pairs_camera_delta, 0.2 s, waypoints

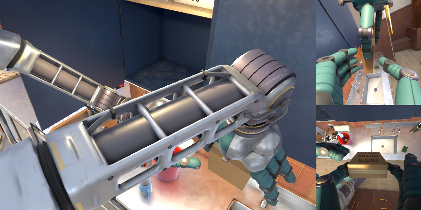R 203 148 649, 15 53 84, 79 45 -42, 114, tips 0 -74 232, 37 138 227, 0 69 235, -37 125 232. L 124 122 707, 87 40 -29, -49 78 -40, 75, tips 0 53 231, 37 -51 234, 0 -51 234, -37 -51 234. Camera 636, 0 -81 -59

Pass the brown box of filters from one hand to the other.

R: position x=+0 y=-1 z=-1 rotation rx=-0.3 ry=+0.0 rz=+0.6 grip=-14 thumb thumb_x=+0 thumb_y=+13 thumb_z=+0 index index_x=+0 index_y=+5 index_z=-3 middle middle_x=+0 middle_y=-23 middle_z=-2 ring ring_x=+0 ring_y=+0 ring_z=+0 | L: position x=-80 y=-32 z=+26 rotation rx=-0.1 ry=+0.6 rz=+0.0 grip=+15 thumb thumb_x=+0 thumb_y=+8 thumb_z=+0 index index_x=+0 index_y=-8 index_z=+0 middle middle_x=+0 middle_y=-8 middle_z=+0 ring ring_x=+0 ring_y=-8 ring_z=+0
